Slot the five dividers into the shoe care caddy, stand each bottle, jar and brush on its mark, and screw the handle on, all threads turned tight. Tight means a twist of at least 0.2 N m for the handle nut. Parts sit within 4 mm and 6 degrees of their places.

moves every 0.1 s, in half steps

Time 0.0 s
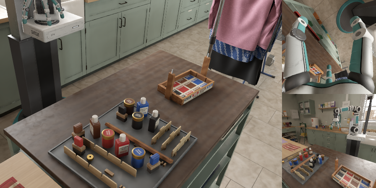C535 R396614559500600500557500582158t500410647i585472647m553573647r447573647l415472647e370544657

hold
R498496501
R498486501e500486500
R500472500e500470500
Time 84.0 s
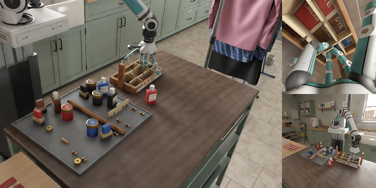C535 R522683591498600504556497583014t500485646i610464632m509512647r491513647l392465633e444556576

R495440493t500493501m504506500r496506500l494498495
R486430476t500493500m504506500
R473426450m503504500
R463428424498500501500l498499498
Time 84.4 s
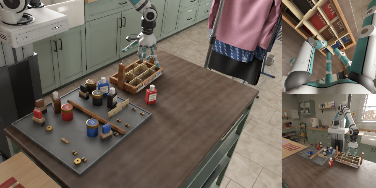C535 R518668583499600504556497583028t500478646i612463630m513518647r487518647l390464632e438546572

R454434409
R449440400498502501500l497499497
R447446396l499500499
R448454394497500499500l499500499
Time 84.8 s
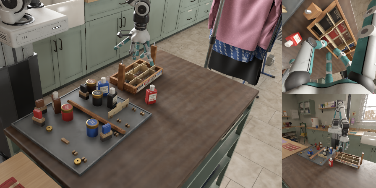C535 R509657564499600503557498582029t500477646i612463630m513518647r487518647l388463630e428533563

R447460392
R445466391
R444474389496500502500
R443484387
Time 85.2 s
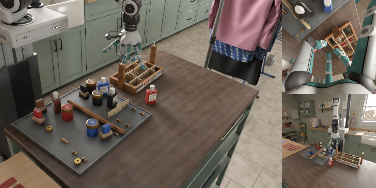C535 R497649537499600502557499582029t500477646i612463630m513518647r487518647l389464631e418526554

R445494386497502499500
R447514392
R450532399
R459548421496500502500
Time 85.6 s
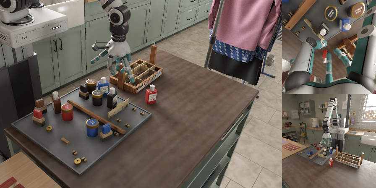C535 R486654514500600501557499582029t500477646i612463630m513518647r487518647l389464631e414525544

R473558449
R483556474
R491542489
R494524496
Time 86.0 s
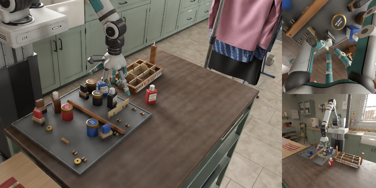C535 R484665508499600500557500582029t500477646i612463630m513518647r487518647l389464631e418530539

R497514499
hold
hold
R497500499
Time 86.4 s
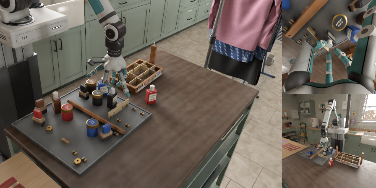C535 R484666508500600500557500582029t500477646i612463630m513518647r487518647l389464631e419530538

R496508500
R496518500
R496522502499500498500
R498522501
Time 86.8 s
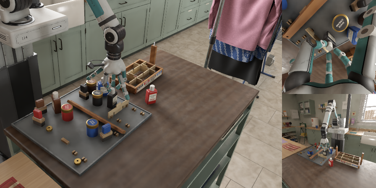C535 R484670508500600500557500582029t500477646i612463630m513518647r487518647l389464631e421532538

R496522500
R496520500t500501500m499498500r502498500
R497512499t500504500m497496500r504495500
Rm497496500
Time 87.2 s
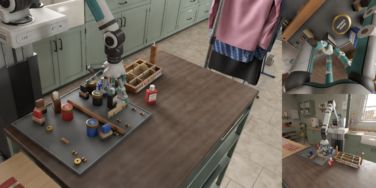C535 R484674508500600500557500582023t500480646i612463630m511516647r489516647l389464631e423534537

Rt500505500m497495499r504495499
Rt500505500m497495499r504495499
Rt500501500m499499499r501498499
Rt500504497m497496497r503495497l499500499
Rt500509494i497501503m494493495r506492494l502501502
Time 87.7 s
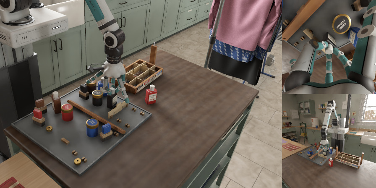C535 R484674508500600500557500582018t500482647i612463630m510514647r491513647l389464631e423534537

Rt500513492i493502506m493490494r507490493l505502505
R498490501t500512493i493503506m493491494l507502506
R498474501i493502505l507502506
R512452508i494502505l506502504
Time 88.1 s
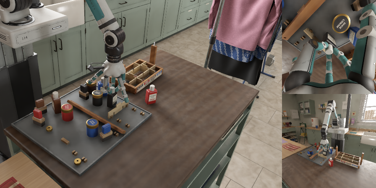C535 R484672508500600500557500582016t500483646i605466636m509513646r491512646l396466637e422533537

R534430521i494502504l504501503
R559422534i494502504l504501502
R579424546l504501503
R593434553i495502503l503501502
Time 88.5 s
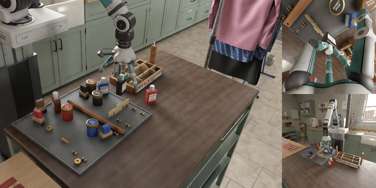C535 R496657516500600499557500582016t500483646i598468641m509513646r491512646l401468641e421530543

R599444557i495502503l503501502
R602456560l499500499
R605468561502500499500i497501502
R607488562
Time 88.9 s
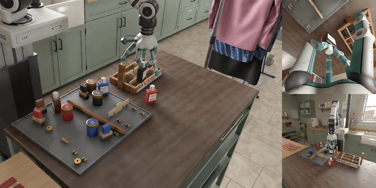C535 R519647529500600500557501582016t500483646i593470644m509513646r491512646l405469643e430537549

R607508562
R596534556
R579562546
R557580533
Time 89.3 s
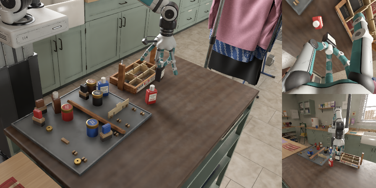C535 R540655541499600500557501582016t500483646i592470644m509513646r491512646l405469643e445557553

R532582520
R514570507
R503548503
R498528501
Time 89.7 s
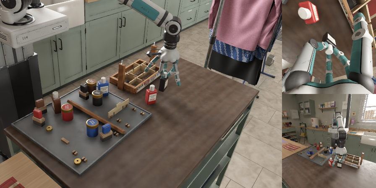C535 R545670545499600500557500582016t500483646i592470644m509513646r491512646l405469643e450570554

R497516499
R497506499
R497500499
hold
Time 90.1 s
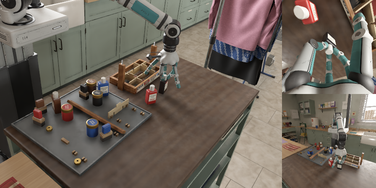C535 R546673545500600500557500582016t500483646i592470644m509513646r491512646l405469643e451572554

hold
R496504500500506500500
R496510500500512500500
R497510499500510500500
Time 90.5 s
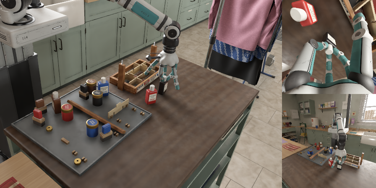C535 R545675545500600500562500579016t500483646i592470644m509513646r491512646l405469643e451573554

R497506499
R496504500
R496504500t500509495i501500499m496493496r505493496l496499498
Rt500503499i500500499m498498499r502498499l499500499
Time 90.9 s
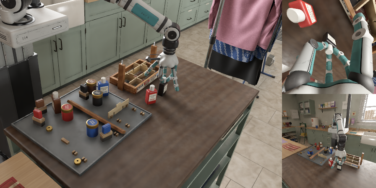C535 R545677545500600500562500578017t500483646i592470644m510513646r491512646l403469642e451574554

R498496501t500499500i500500501m500501500r500501500l501500500
Rm500501500l502500501
Rt500500499r499500499l503501502
Rt500500499i499500500m501501499r499501499
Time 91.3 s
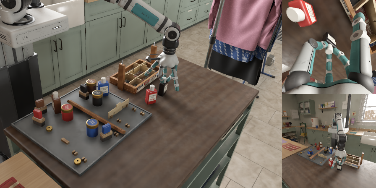C535 R546676545500600500562500578020t500481646i593470645m510514646r490514646l406469644e451574554

Rt500497500i503499498m502503500r497503500l498500499
Rt500496500
Rt500497500i506498496r498503500l494498496
R496494500t500499500i509497494m501501500l489496492
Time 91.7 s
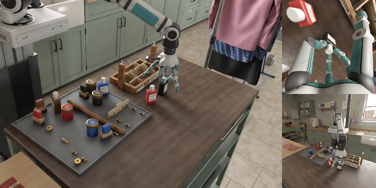C535 R546676545500600500562500578027t500477646i597469642m512517646r488517646l402469641e451574554

R496480500i513496491m501501500r499502500
R497462499i515495488m499499500r501499500l487495489
R497446497t500504500m497496500r502497500l491497492
R489440494500504500500
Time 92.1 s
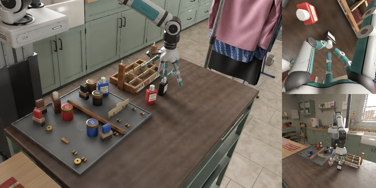C535 R545668544500600500563500578024t500479646i612464630m511515647r489516646l389464631e450570554

R472444479500520500500t500504501i502499498m497496500r502496500
R453458463500536500500t500504501r502497500
R428474441500554500500t500501500m500499500r500499500
R409488425500570500500t500504498i499500501m497496498r502497498l501500501
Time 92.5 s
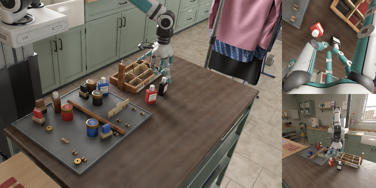C535 R534660534500600500584500554017t500483646i613463629m509513647r490513646l388463629e444555551

R400500418500578500500t500502500i500500499m500499500r501499500l499500500
R400510418500580500500t500503499i499500500m498498499r502498499l500500501
R400520418501578502500t500507497i498501502m497495497r504496498l503501503
R400526418501578502500t500499501i504499496m501501501r500500501l500500499
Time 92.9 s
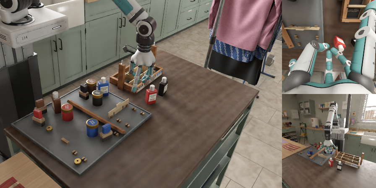C535 R512664516500600500600500496007t500489644i609465633m507509645r493510645l389464630e433543543

R403534421498576501500i504499496
R410542427498570501500t500496502
R426544439500556500500i504499496l498499498
R445542455500542500500i504499496m500501500l498499498
